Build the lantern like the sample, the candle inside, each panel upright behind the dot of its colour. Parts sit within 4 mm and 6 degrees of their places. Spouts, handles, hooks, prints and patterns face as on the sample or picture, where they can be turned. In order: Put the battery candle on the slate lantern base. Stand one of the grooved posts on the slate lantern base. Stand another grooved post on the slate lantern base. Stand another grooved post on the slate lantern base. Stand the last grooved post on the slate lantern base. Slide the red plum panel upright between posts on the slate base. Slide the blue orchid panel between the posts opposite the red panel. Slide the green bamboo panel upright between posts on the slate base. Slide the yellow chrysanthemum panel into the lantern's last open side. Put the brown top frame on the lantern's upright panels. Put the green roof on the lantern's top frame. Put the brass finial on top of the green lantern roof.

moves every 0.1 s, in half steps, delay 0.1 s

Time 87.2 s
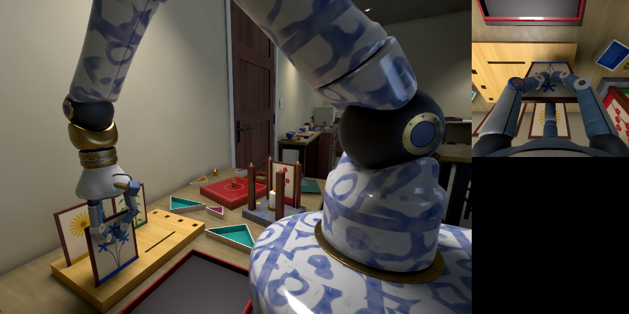C514 R440566345500600500414500449006t500490647i509505647m488507647e496452318

Rt500506497i494497496m507496496
Rt500512495i487493491m516491492
Rt500517491i481489485m523487486
R501490502t500517491i480489485m523487485
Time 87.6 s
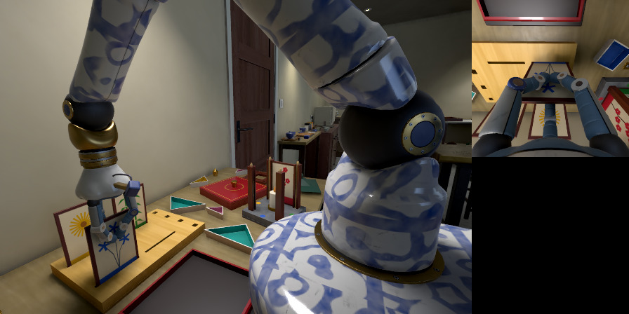C514 R440566345500600500414500449002t500492646i506503646m489506646e496452318

R501476502i480489485
R503454500500502500500
R505434503500504500500
R520422512500510500500
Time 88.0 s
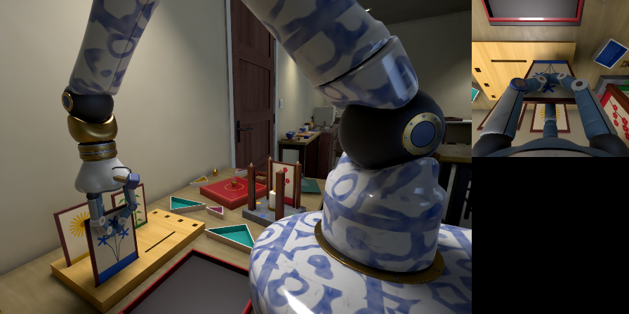C514 R441562346500600500414500449001t500494646i506503646m490506646e499450318

R538420526500520500500e552460497
R558426538500534497500
R569436545500546497500
R575448550502554499500
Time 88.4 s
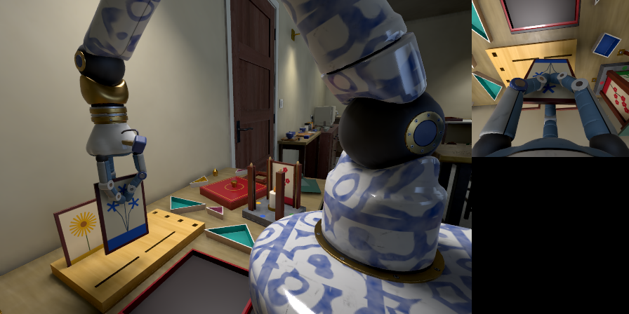C514 R450544351500600500406500466001t500494646i506503646m490506646e513440318

R580456556502560499500
R583460557502562499500
R583464557502560499500
R585468555503560498500
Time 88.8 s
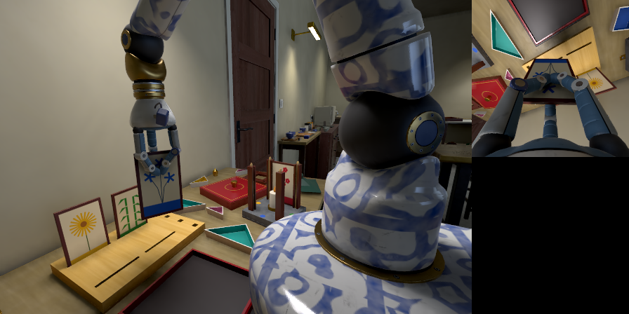C514 R464536361500600501400500503001t500494646i506503646m490506646e523435320

R586470557503560498500
R584470558502562499500
R584470558502562499500
R584468558503560498500
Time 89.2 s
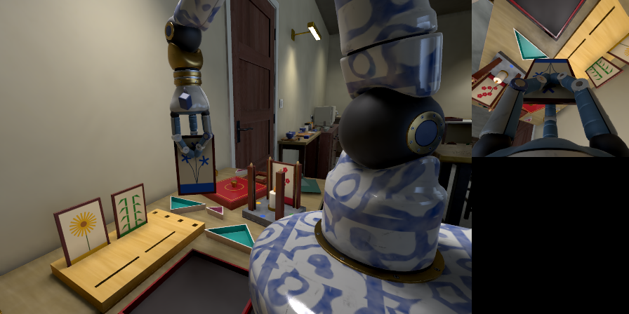C514 R484528374501600501413500550001t500494646i506503646m490506646e539430324

R585468555503560498500
R585470555502560499500
R584470558503560500500
R584470558504556499500
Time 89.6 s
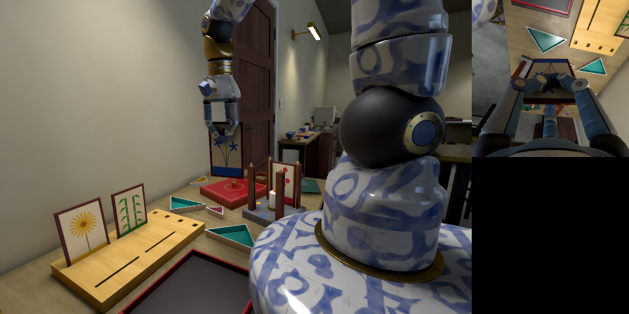C514 R500523384502600501438500578001t500494646i506503646m490506646e547429326

R584470558503548498500
R581474553502536499500
R574482551502522499500
R557496539502512499500
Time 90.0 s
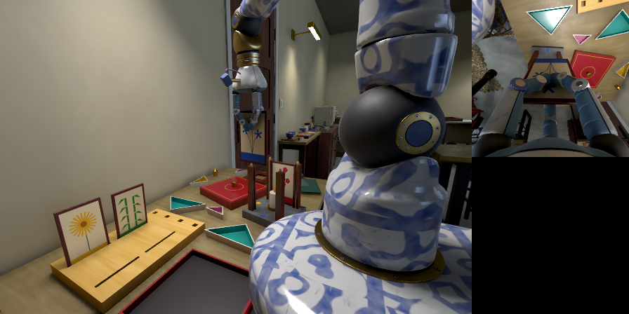C514 R517517396502600502469499595001t500494646i506503646m490506646e553429327

R531508524
R512514508
R504510502
R500506500
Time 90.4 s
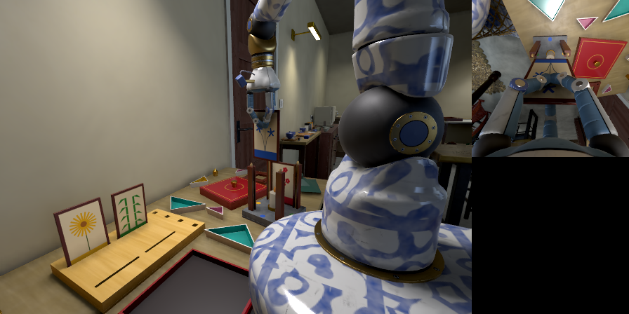C514 R525518402503600502474498597001t500494646i506503646m490506646e550429328

hold
hold
hold
hold
hold
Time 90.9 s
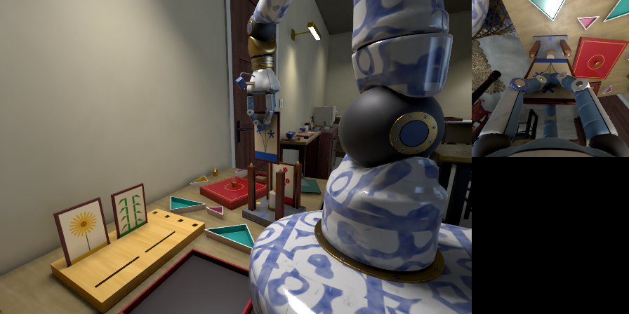C514 R525518402503600503474498596001t500494646i506503646m490506646e550429328

hold
R500502500496498501500
R497506500493496501500e461504503
R497512500493496501500
R497516500
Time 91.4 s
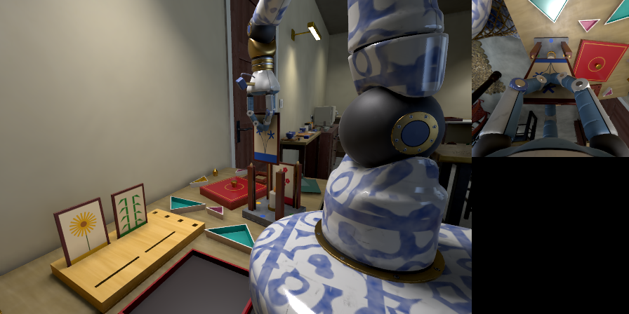C514 R525519402503600499472501596001t500494646i506503646m490506646e546430328

R501518502
R500518500
R500516500
R500512500
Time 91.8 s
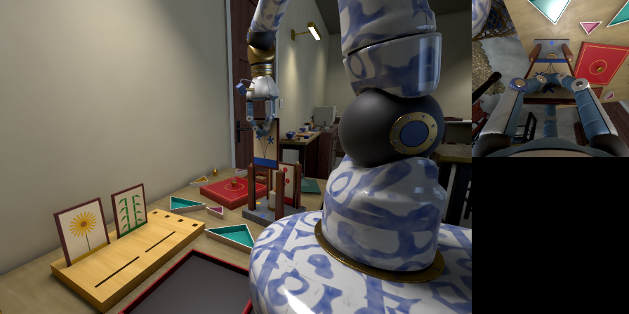C514 R525523402502600498472502596001t500494646i506503646m490506646e541431329

hold
R500502500
hold
hold
R500508500
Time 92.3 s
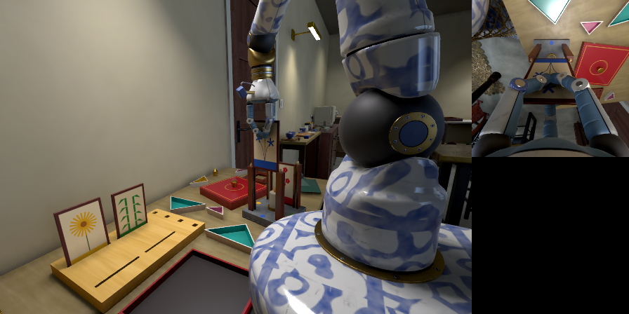C514 R525524402502600498472502596001t500494646i506503646m490506646e540431329

R500518500
R500532500
R500544500
R500556500
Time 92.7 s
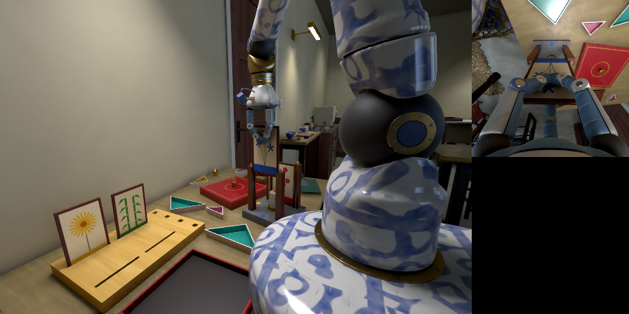C514 R525531402502600498472502596001t500494646i506503646m490506646e535432331

R500560500
R500562500
R500562500e456520525
R500562500
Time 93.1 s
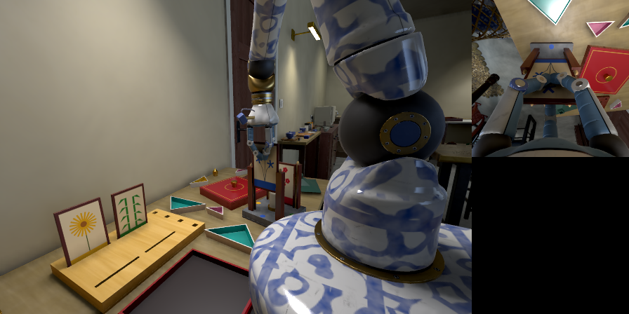C514 R525544402503600498472502596001t500494646i506503646m490506646e526435336

R500562500
R502562499498498501500
R502560499
R500546500
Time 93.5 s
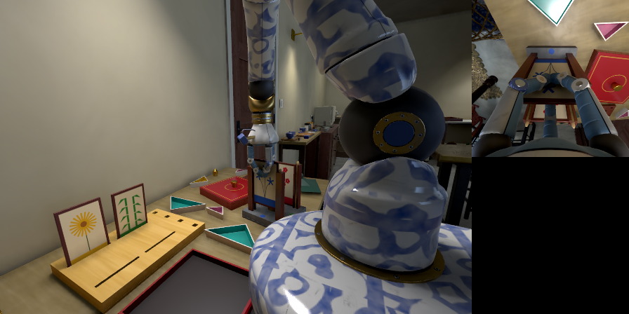C514 R525556402502600498471503596001t500494646i506503646m490506646e521439341

R500530500
R500516500
R500508500
hold
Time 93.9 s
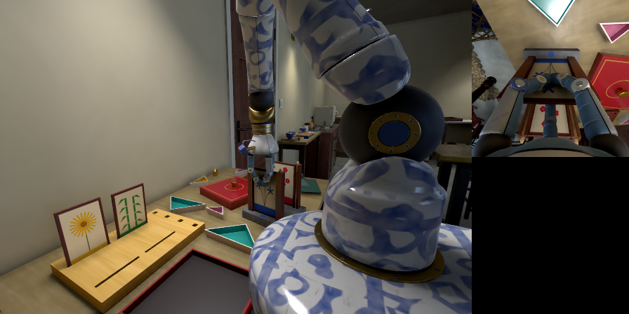C514 R525562402502600498471503596000t500494646i506503646m490506646e517442345

hold
Rt500508496i490494494m512493494
Rt500499500i499500500m501500500
Ri501500500m499500500
Rt500499500i501501500m499501500
Rt500498499i502501499m499501499
Rt500497500i502502500m498501500
Rt500489500i508505500m493504499
Rt500484501i513508501m488507500
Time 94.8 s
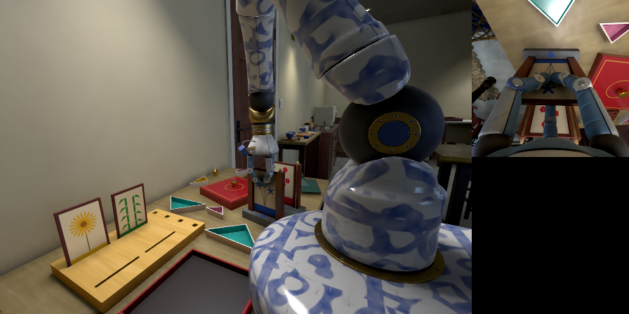C514 R525562402502600498471503596008t500489646i509505646m486508647e517442346

Ri512507501m490506500
Ri508505500m495502500
Rm499500500
Rt500499500i502501500m501499500
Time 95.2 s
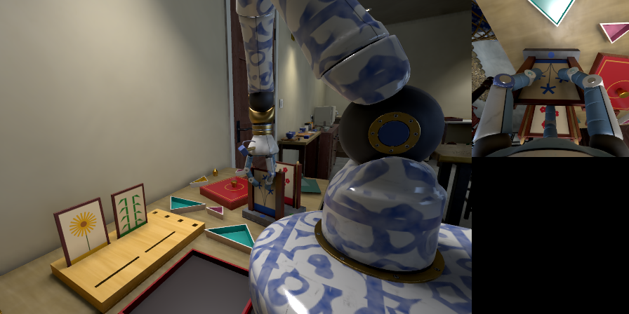C514 R525562402502600498471503596035t500475647i521512647m477514647e517442346

hold
hold
R500484500
R500464500
R500440500
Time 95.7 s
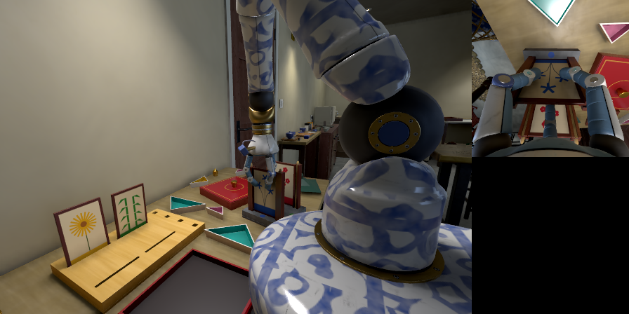C514 R525560402502600498471503596036t500474647i522513647m477513646e519440343

R494424499500502500500
R465426495500510500500e518480452
R432438488500518500500
R404462485502530499500
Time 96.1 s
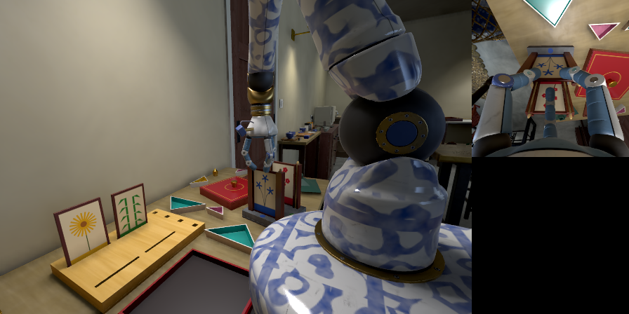C514 R520545401502600498475502597036t500474647i522513647m477513646e523436334

R394482482502540499500
R389494483501546502500
R388500481501548502500
R390502480501550502500
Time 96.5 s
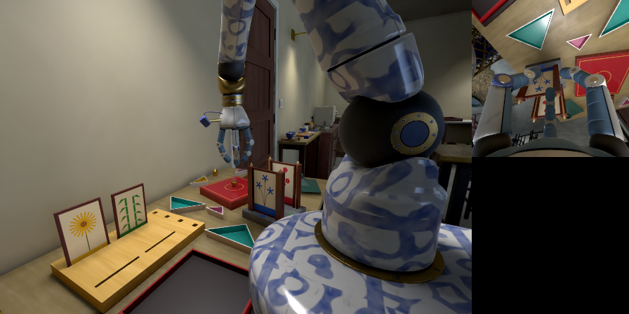C514 R498541397502600499505501600036t500474647i522513647m477513646e513440329

R390502480501550502500e436538474
R391502482501550502500e437542476
R391502482501550502500e440544479
R391502482502550503500e445546482
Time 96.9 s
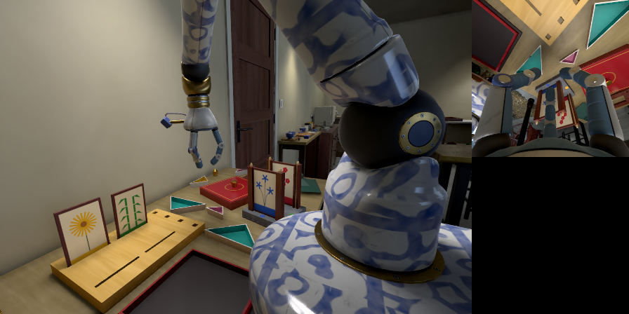C514 R478541394502600499536500593036t500474647i522513647m477513646e503447325

R391502482501550504500e448550485
R391502482501548504500
R389502483501548502500
R389506483501546502500
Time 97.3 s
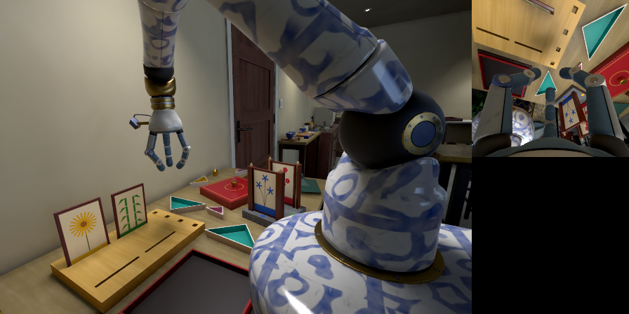C514 R452542390501600500569500572036t500474647i522513647m477513646e489460321

R395514484500540503500
R408530487501528504500
R426542490500516503500
R457540494
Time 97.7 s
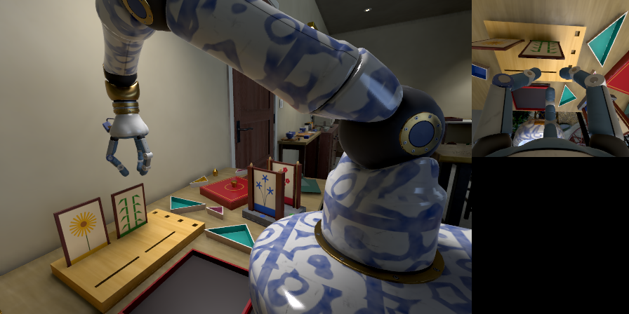C514 R432546386501600500585499552036t500474647i522513647m477513646e481472324

R484528500500502503500
R497514502
R500508503
hold
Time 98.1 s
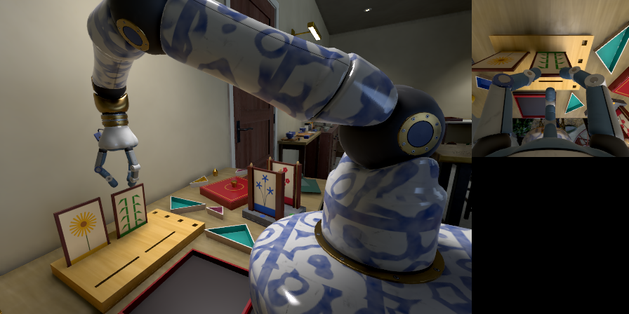C514 R428551385500600500586500551036t500474647i522513647m477513646e479475325

hold
hold
hold
R502514499
